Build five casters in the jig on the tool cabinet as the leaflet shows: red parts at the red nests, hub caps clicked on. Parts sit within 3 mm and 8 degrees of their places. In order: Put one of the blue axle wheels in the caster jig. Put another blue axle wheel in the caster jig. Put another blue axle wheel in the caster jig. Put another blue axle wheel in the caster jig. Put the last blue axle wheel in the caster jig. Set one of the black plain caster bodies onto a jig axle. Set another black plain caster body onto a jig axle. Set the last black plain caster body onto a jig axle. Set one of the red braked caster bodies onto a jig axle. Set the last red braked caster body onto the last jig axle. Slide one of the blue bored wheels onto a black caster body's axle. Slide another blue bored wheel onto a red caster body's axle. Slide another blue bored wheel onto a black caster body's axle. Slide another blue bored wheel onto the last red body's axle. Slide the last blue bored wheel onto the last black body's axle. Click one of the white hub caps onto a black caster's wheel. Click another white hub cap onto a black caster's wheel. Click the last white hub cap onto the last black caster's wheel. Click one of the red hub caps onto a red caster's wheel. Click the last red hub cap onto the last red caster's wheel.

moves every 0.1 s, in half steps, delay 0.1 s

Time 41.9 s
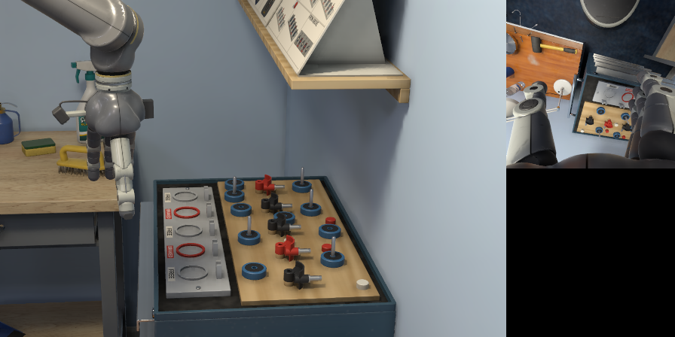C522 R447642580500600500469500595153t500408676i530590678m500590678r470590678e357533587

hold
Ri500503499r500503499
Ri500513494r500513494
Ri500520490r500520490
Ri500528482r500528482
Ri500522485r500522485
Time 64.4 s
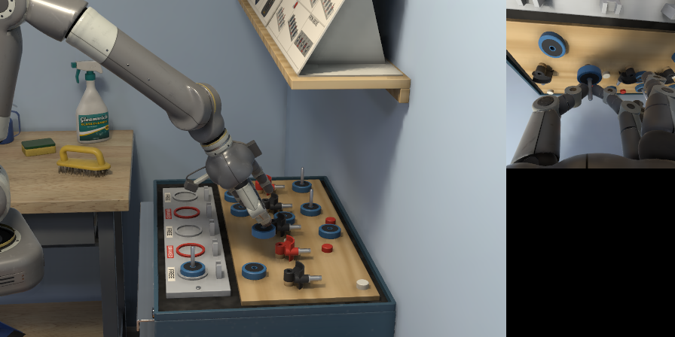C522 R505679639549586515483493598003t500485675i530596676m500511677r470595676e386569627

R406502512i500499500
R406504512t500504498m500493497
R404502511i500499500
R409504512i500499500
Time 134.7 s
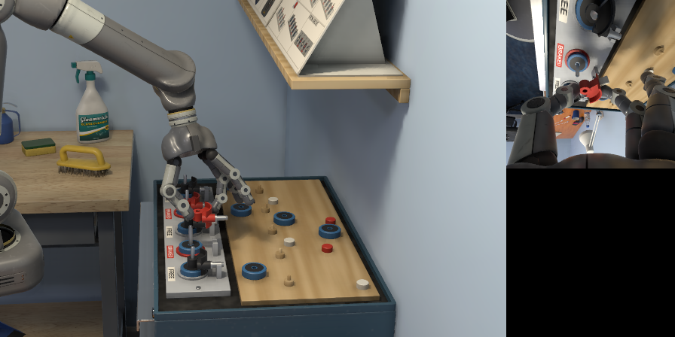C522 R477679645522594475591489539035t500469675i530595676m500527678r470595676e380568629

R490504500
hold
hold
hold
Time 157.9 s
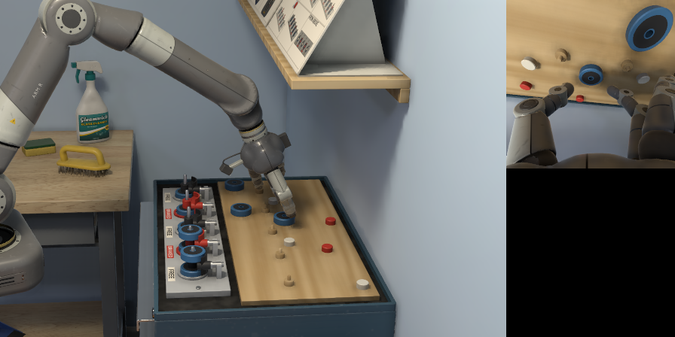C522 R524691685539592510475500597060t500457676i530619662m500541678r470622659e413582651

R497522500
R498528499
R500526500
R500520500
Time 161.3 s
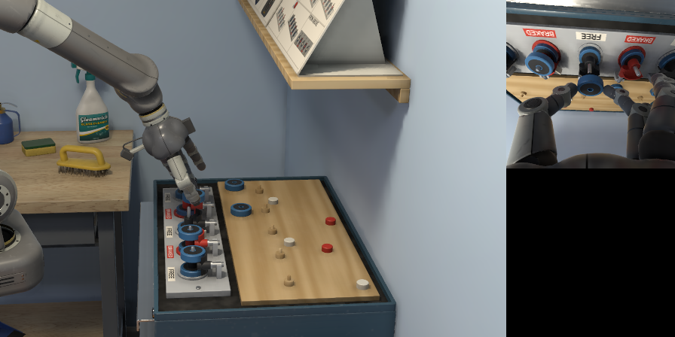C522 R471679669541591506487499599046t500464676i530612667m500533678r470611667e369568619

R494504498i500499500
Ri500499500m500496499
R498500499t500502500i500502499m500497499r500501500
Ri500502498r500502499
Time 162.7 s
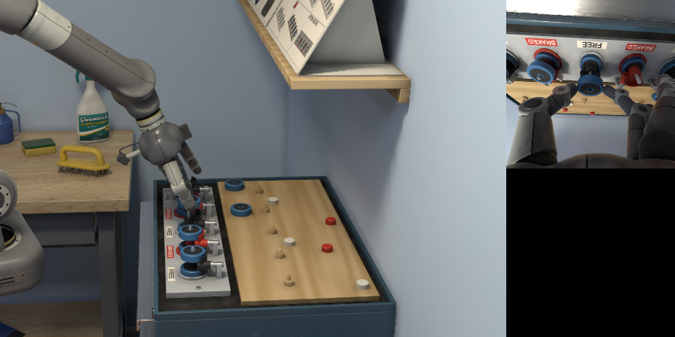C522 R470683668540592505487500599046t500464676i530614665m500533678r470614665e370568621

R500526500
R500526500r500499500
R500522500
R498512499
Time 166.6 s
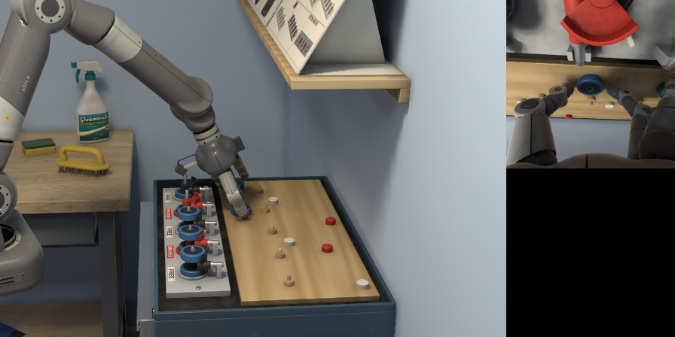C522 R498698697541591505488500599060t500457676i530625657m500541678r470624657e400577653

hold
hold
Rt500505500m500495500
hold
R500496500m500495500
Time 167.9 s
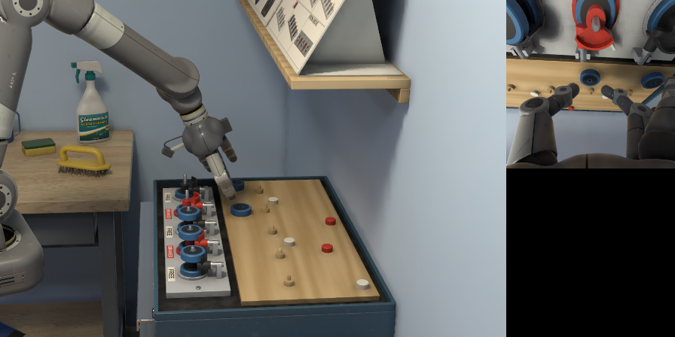C522 R487684695541591505487500599042t500466675i530624657m500531677r470624657e388571643

R425462494
R429472494
R438490493
R451504496
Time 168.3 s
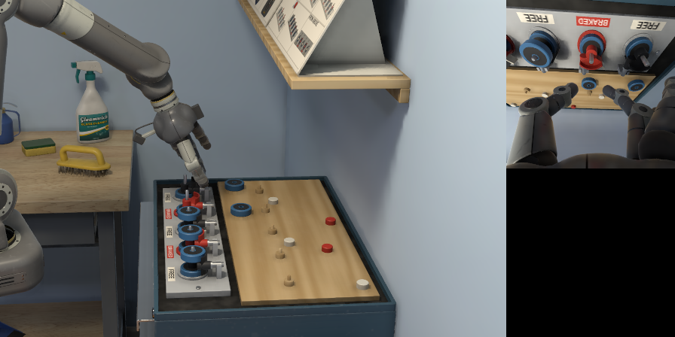C522 R472678694541591505487500599044t500465676i530624657m500532678r470625657e378568632

R467510498
R481510498
R490506500
R493504500
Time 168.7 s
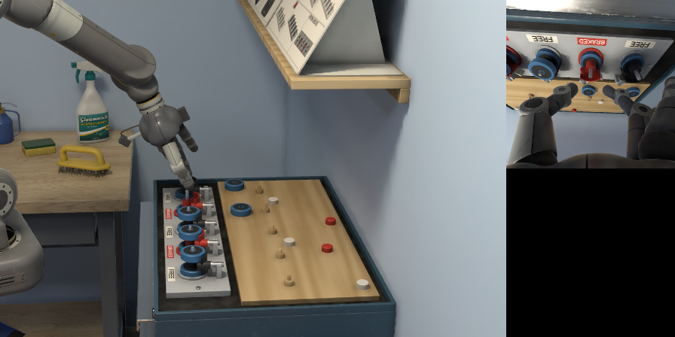C522 R467680693541591505488500599044t500465676i530624657m500532678r470625657e376568630

hold
R500500500
hold
hold
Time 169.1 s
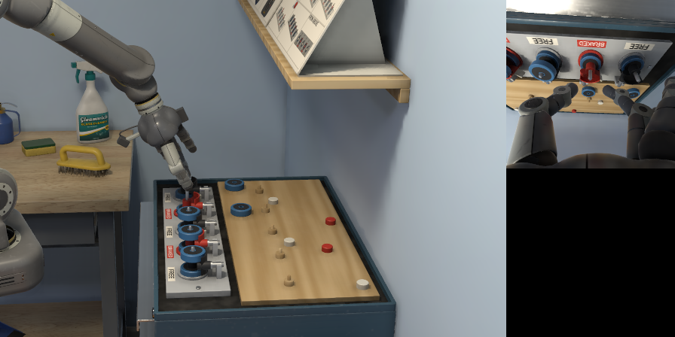C522 R467680693541591505488500599044t500465676i530624657m500532678r470625657e376568630

hold
R510498500t500492500m500509500
R523498502
R539500504
R552504504
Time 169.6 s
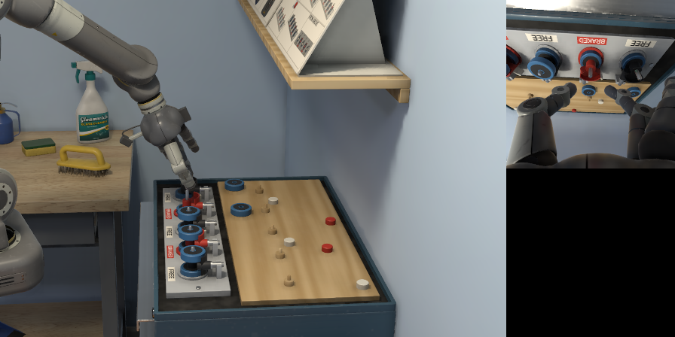C522 R470680694541591505487500599057t500460676i530624657m500539678r470625657e379568633

R564514505
R572522507502500501500
R577528508
R574530505e549520552
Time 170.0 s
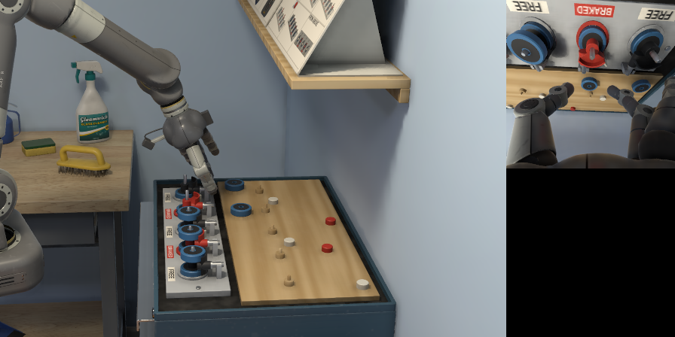C522 R484683695540592505488500599061t500457676i530624657m500541678r470625657e389571643

R561530506
R546528505
R530520503
R517512500
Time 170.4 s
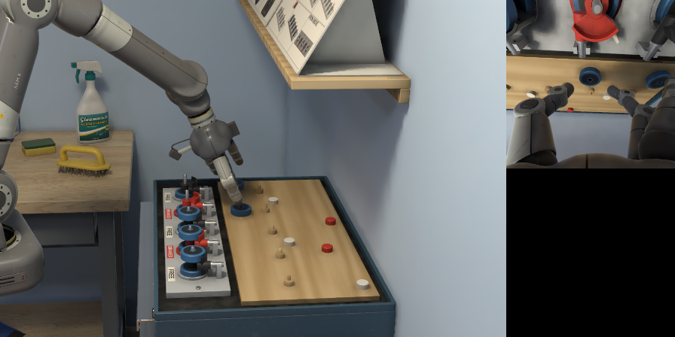C522 R497690696540592505488500599061t500457676i530624657m500541678r470625657e397575651

R509506502
hold
hold
R498498499
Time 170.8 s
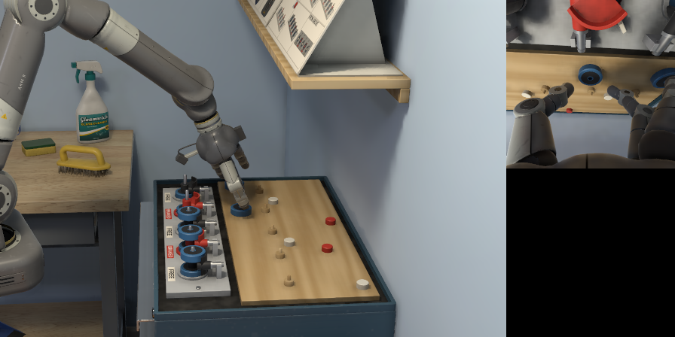C522 R499691697540592505488500599061t500457676i530624657m500541678r470625657e398576652

hold
hold
hold
R498512499
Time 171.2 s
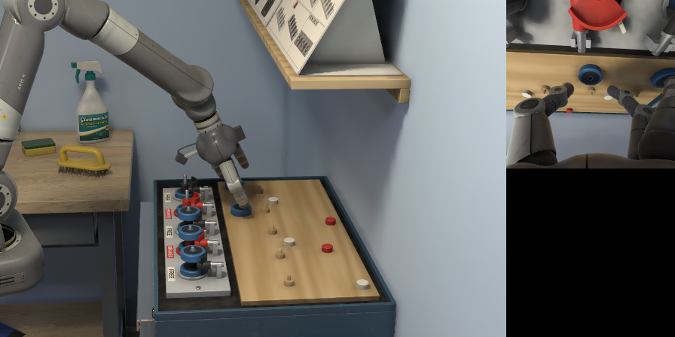C522 R498691697540591505488500599061t500457676i530624657m500541678r470625657e398575652

R498524499
R500528500
R500526500
R498522499
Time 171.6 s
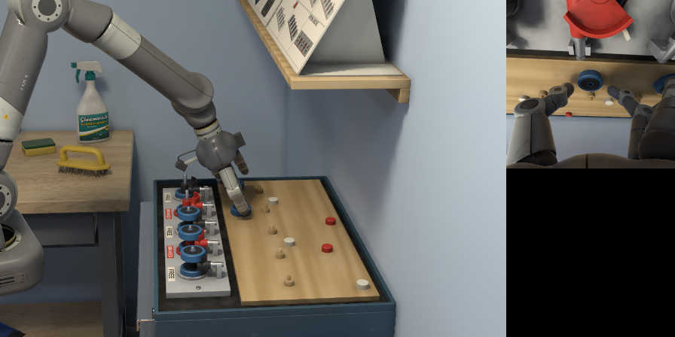C522 R498696697540591505488500599061t500457676i530624657m500541678r470625657e400577654

R498514499
hold
hold
R500500500500502500500t500499500
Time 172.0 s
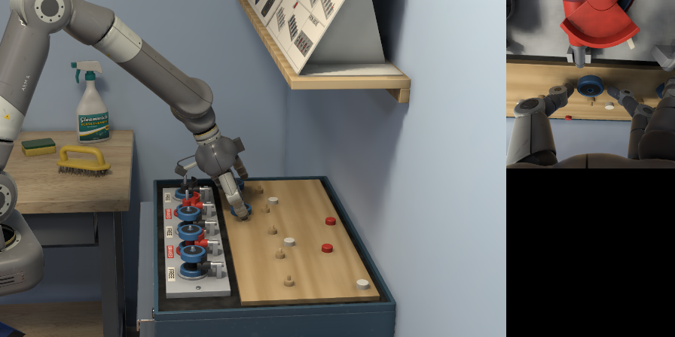C522 R498698696540591505488500599061t500457676i530624657m500541678r470625657e400577654

hold
hold
Rt500504500m500496500
Rt500505500
Rm500496500
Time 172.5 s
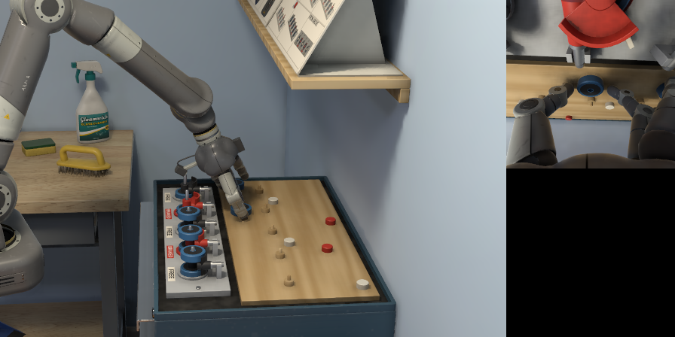C522 R498698696540591505489500599059t500458676i530624657m500540678r470625657e400577654

Rt500505500m500496500
Rt500505500m500496500
Rt500505500m500496500
Rt500503500m500496500r500499501
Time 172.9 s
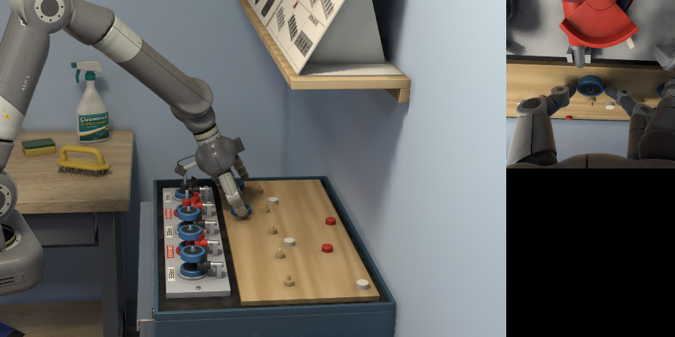C522 R498698696540591505489500599050t500462676i530624657m500535678r470625657e400577654

Rt500509498i500495504m500487497r500495504
Rt500515496i500493506m500477494r500493506
Rt500516496i500492506r500492506
Ri500492506m500480495r500492506
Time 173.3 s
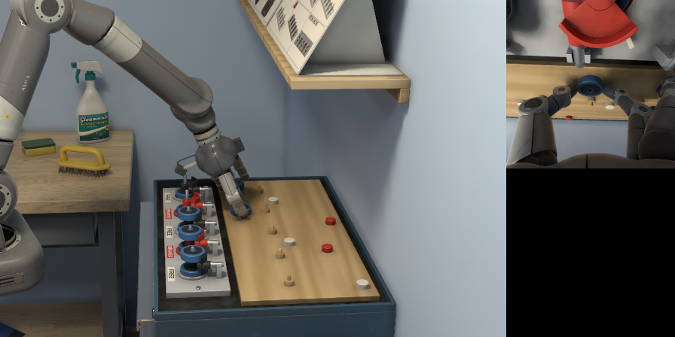C522 R498698696540591505489500599044t500464676i530618662m500532677r470619662e400577654

R500494500t500513497i500492506m500484496r500492506
R499484502t500511498i500492505m500486497r500492505
R493474500t500509498i500492505m500487497r500492505
R484468498t500508498i500492505m500489497r500492505
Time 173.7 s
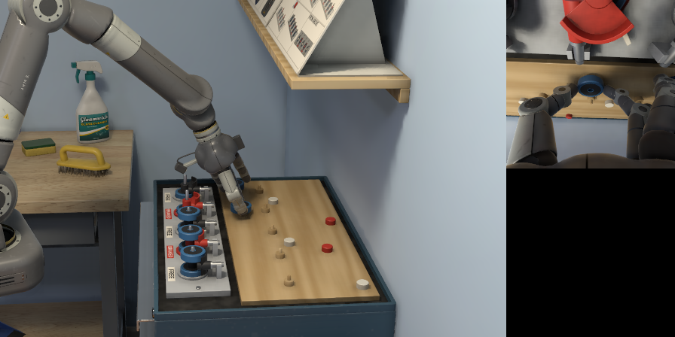C522 R498695697540591505488500599045t500465676i530609669m500533678r470609668e398576653

R475458496t500506499i500492505m500490498r500492505
R465450496i500492505m500491498r500492504
R446450495499500502500i500491504m500491498r500492504
R432456494t500506499i500494503m500492498r500494503
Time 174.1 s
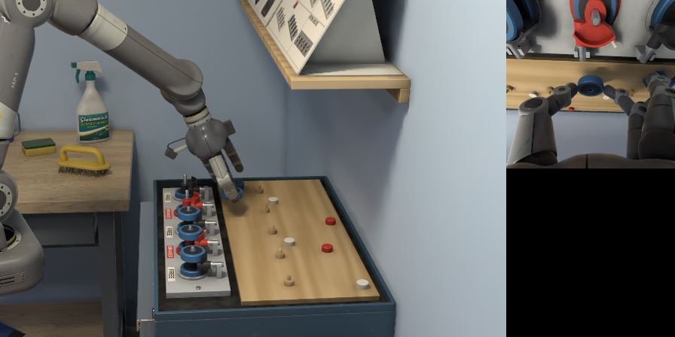C522 R489685696540591505488500599046t500465676i530599674m500533678r470600673e390572645

R426460495t500505499i500497501r500497502
R425466494i500501500r500500501
R432482494i500502499r500501500
R442498494
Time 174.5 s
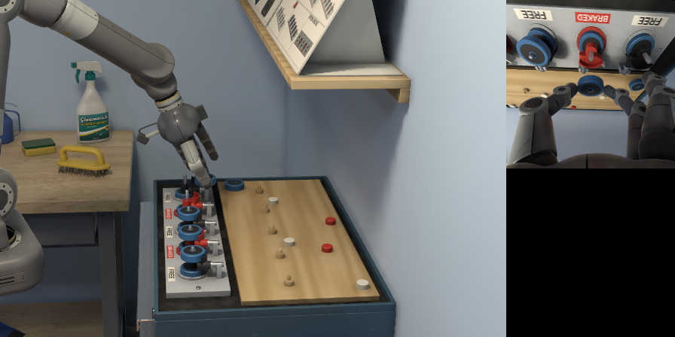C522 R473678694540591505488500599046t500464676i530598675m500533678r470598675e379568634

R461508496
R474510498
R486508499
R493504500
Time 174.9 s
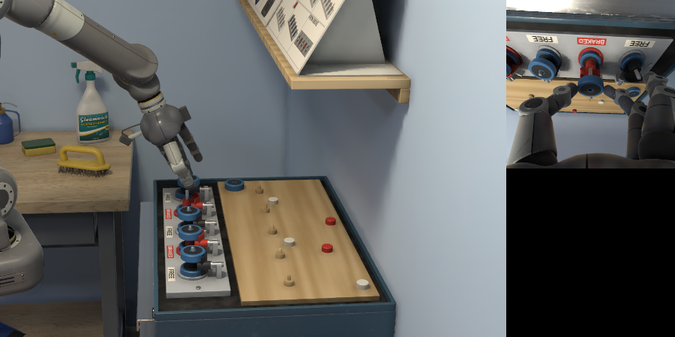C522 R467680693540591505488500599046t500464676i530598675m500533678r470598675e377568631

R497502500
hold
hold
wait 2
R500506497
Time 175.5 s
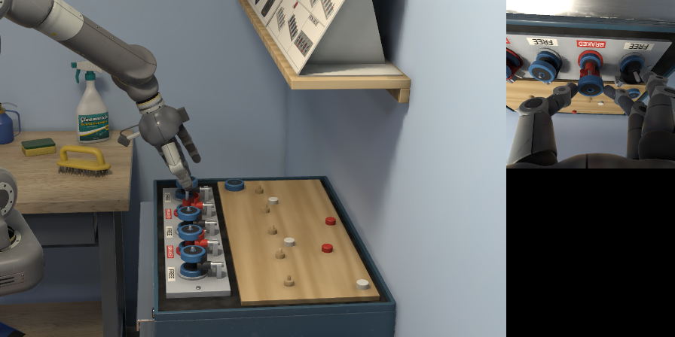C522 R467680693540592504488500599046t500464676i530598675m500533678r470598675e377568631

R501512496
R502516497
R501518498
R500524500
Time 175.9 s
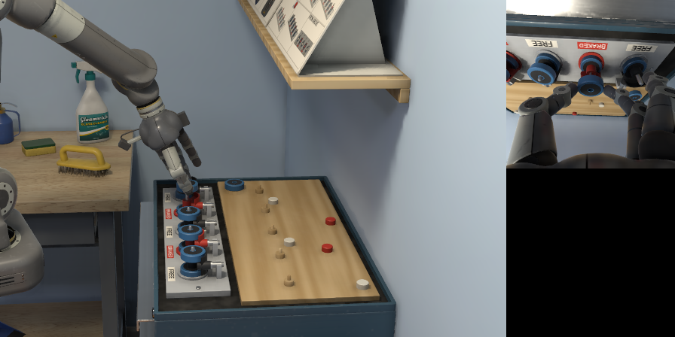C522 R467683693540592504488500599046t500465676i530598675m500533678r470598675e378568632

R500528500
R500524500
R500516500
R498508499
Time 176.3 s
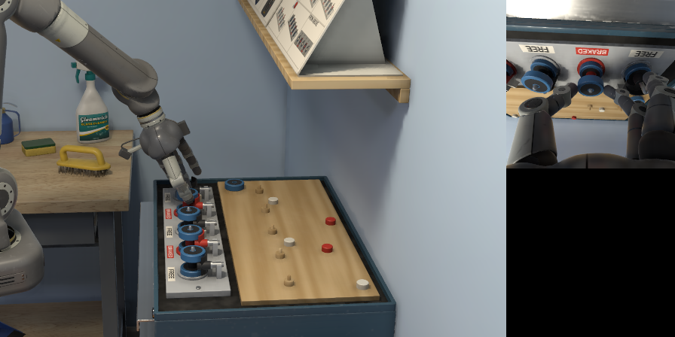C522 R467688693540592504488500599046t500464676i530598675m500533678r470598675e379568635

hold
hold
Rt500504499m500494498
R500498500t500501500m500498500
R500496500t500499500m500501500
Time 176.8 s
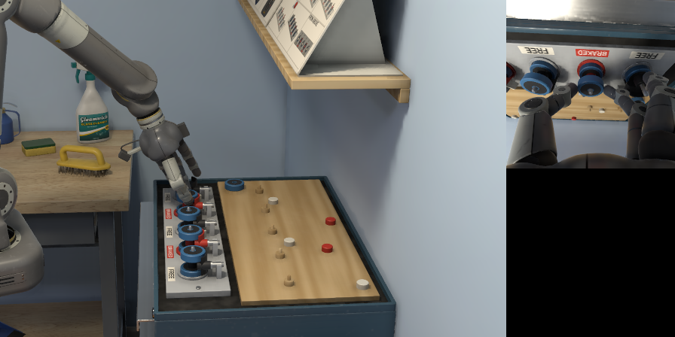C522 R467689693540592504488500599046t500464676i530598675m500534678r470598675e379568635

R500492500t500498500m500502500
R500482500t500496500m500503500
R503472502t500495500m500504500
R512472517499500502500t500494500i500513493m500505500r500513493
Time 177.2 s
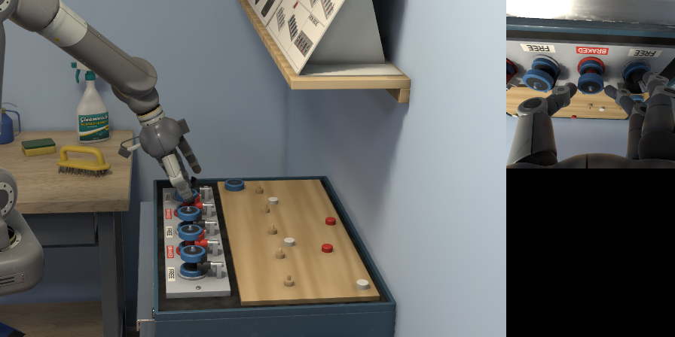C522 R467685693540592505488500599052t500461676i530598675m500537678r470598675e378568633

R522478537499500504500i500516490r500517490
R535488556500500507500i500516490m500503500r500516490
R544494568500500510500i500515489r500513490
R549502572499500512500r500511491
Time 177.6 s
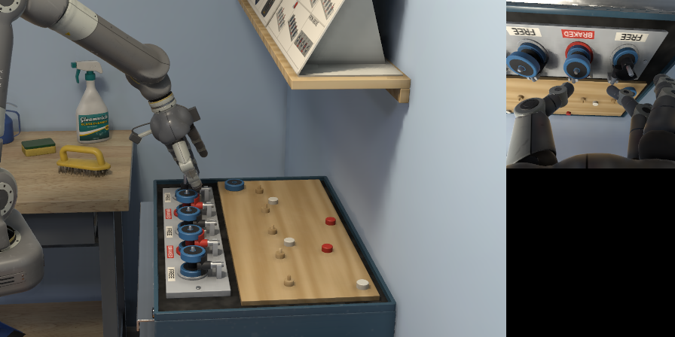C522 R474681704535594504488500599060t500457676i530616664m500540678r470615665e385570643

R548508573498498509500i500508493r500509493
R548510573500498507500r500506495
R546512572501500508500i500503498
R547518570500500510500
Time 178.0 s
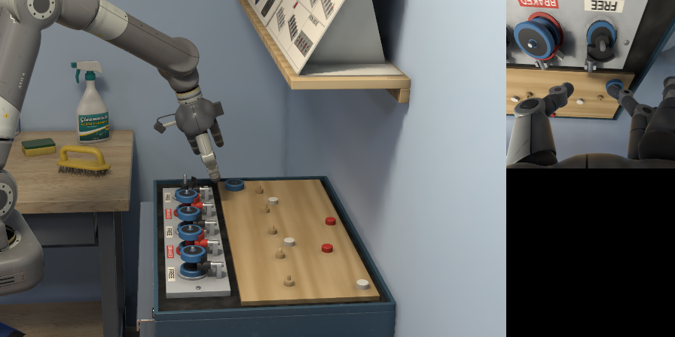C522 R484684720528596503488501599061t500457676i530624657m500541678r470623658e397578658

R546522569500500510500r500502498e552548564
R538524559502500507500r500504496
R528522546502498504500r500504496
R520516527500498503500
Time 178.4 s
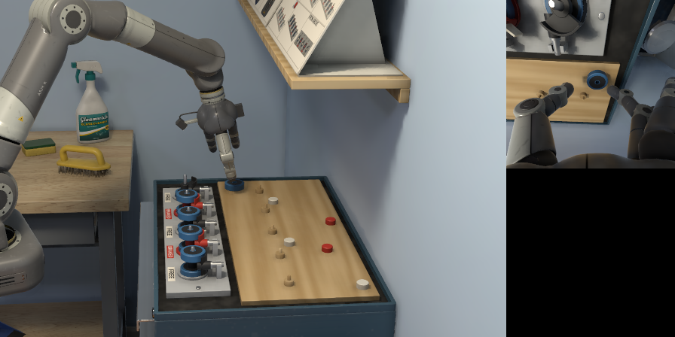C522 R492689734521598502488501599061t500457676i530625657m500541678r470622659e407588671

R512512517r500504496
R504506508r500503497
hold
hold
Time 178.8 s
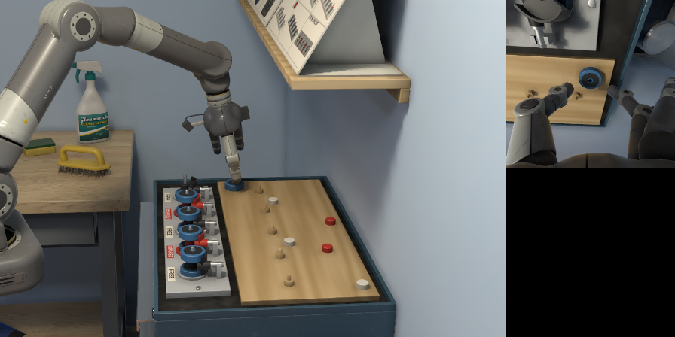C522 R494690736521598502487501599061t500457676i530625657m500541678r470621660e409590673

hold
hold
R501512498502500501500r500503497
R503524500502502501500
R503532500
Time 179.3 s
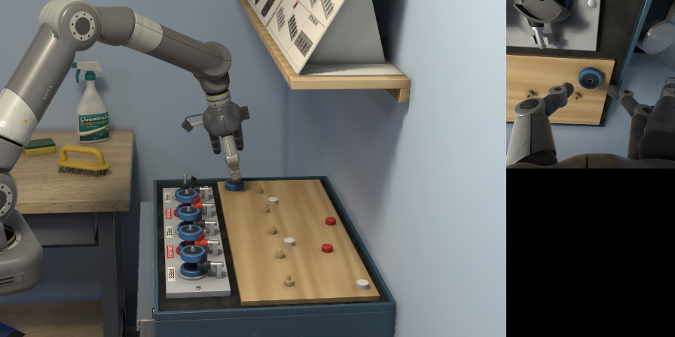C522 R494692736520598503488500599061t500457676i530625657m500541678r470621661e410590673

R500528500r500503497
R498520499
R498512499
R500506500r500503497
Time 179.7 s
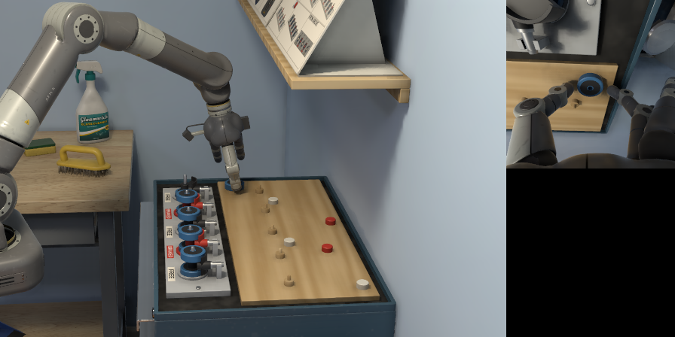C522 R494698736521598503488500599061t500457676i530625657m500541678r470619662e411592674

R500502500
Rr500503497
R500500500r500503497
Rt500504500m500496500r500507494
Rt500505500m500495500r500508493
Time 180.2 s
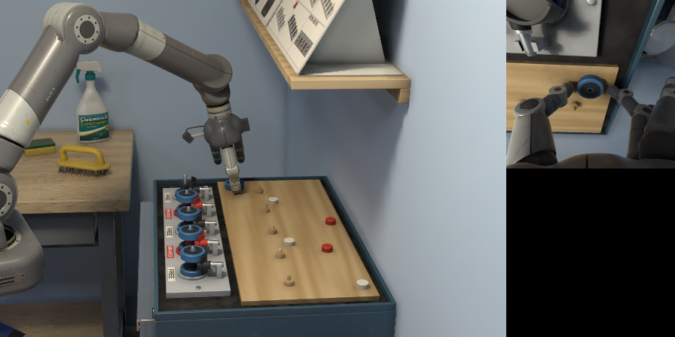C522 R494698736521598503488500599061t500457676i530625657m500541678r470617664e411592674

Rm500495500
Rt500505500m500495500
Rt500505500m500495500
Rt500503499m500496499
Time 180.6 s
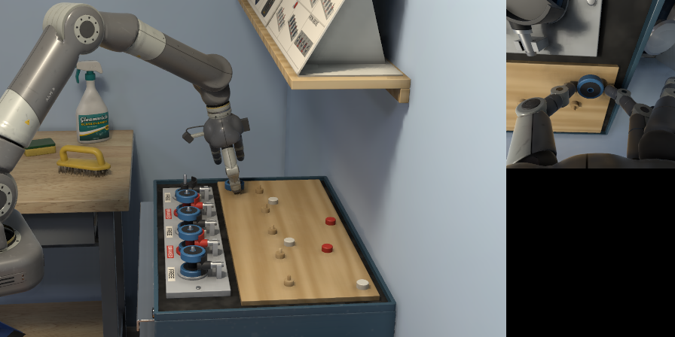C522 R494698736521598503488500599051t500461676i530625657m500535678r470622660e411592674

Rt500510498i500497503m500486497r500500499
Rt500512497i500493506m500483495r500496504
R500498500i500492507m500485496r500492506
R500492500i500492506m500487497r500492506
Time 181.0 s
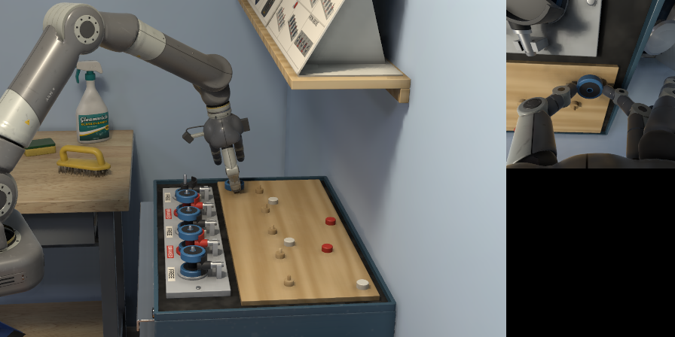C522 R494698736521598503488500599044t500464675i530621661m500531677r470618663e411592674

R498484499t500509498i500492506m500488497r500492506
R490478493t500508499i500492506m500490498r500492505
R480474487t500507499i500492505m500490498r500493504
R467468480t500506499i500492505m500491498r500497502
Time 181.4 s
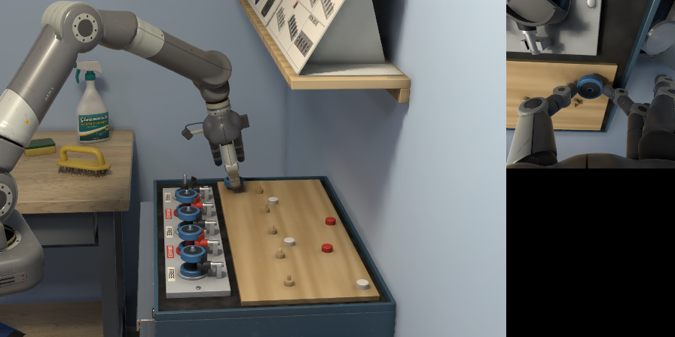C522 R492695735521598503488500599044t500465676i530612668m500531678r470608670e409589672

R458462473i500496502m500492498r500495503
R447458468t500505499i500495502m500493498
R439460464t500504499i500497502m500494498r500499500
R436460462i500497501m500494499
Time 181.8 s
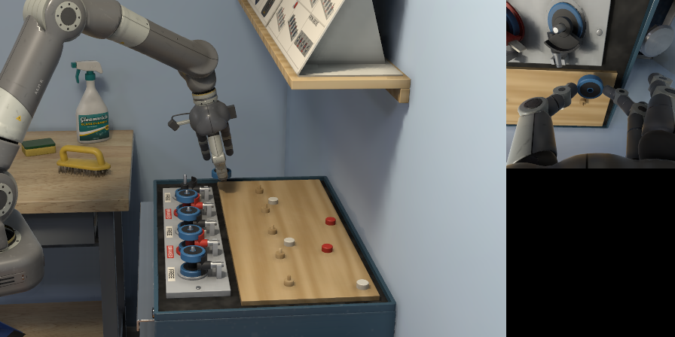C522 R482686729521598503488499599044t500465676i530604672m500532678r470603673e399580663

R436462462i500499500r500502498
R441474466m500492498r500499500
R450490470t500505499i500499500r500496502
R464500478i500499501m500492498
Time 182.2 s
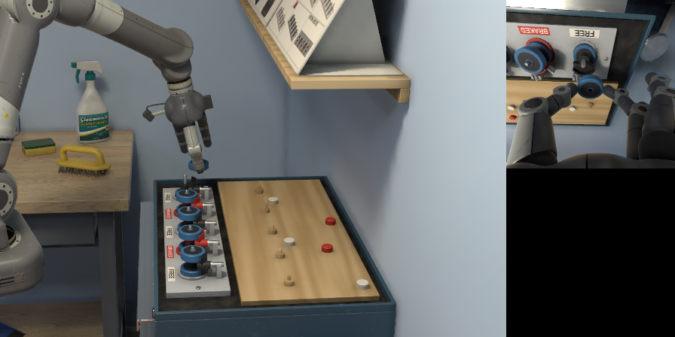C522 R469679721521598504488499599045t500464676i530602673m500532678r470604672e390574652

R476502485
R486502492
R491500496
R496500499499500502500
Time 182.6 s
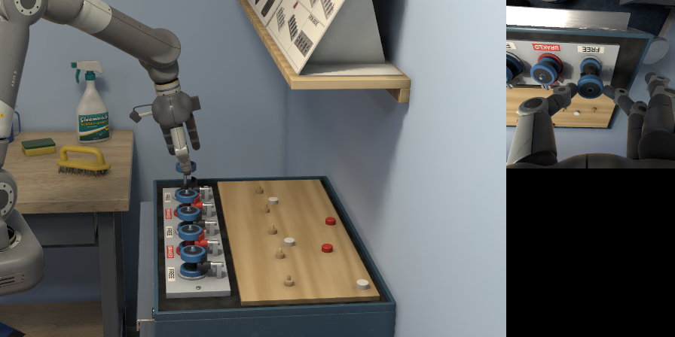C522 R464680718521598503488499599044t500465676i530601673m500532678r470601673e388572649

hold
hold
hold
hold
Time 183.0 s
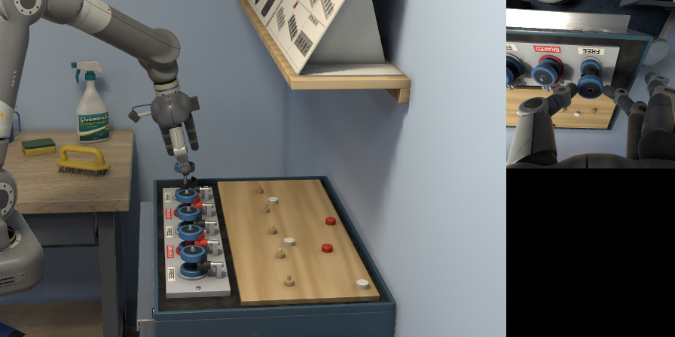C522 R464680718520598503488500599044t500465676i530601674m500532678r470601673e388573650

R501506498
R503512500
R502516501
R502518501
R500524500
